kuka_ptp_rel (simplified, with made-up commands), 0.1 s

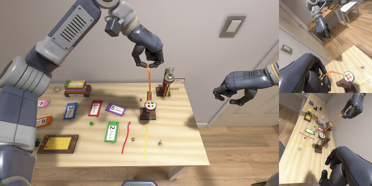R joints 84 82 -64 103 114 -90 -42, 380 -300 295, 0 1 -100, 42 91 1, 6, tips 18 32 106, 18 62 108, 7 43 74, -10 40 66, -21 39 60. L joints 15 92 -56 75 101 -90 -26, 469 -32 373, 0 1 -100, 0 100 1, 0, tips 17 -34 106, 19 -55 109, 7 -44 67, -10 -42 60, -22 -40 54. Torso joints 559. Base. Head 0 49. Camera 111 -2 657, 65 0 -76, 0 -100 0

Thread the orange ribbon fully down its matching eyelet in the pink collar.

R: GRIP(6.2)
L: PTP_REL {A1 -0.05, A2 -0.11, A3 0.02, A4 -0.04, A5 -0.03, A6 0.16, A7 0.22}
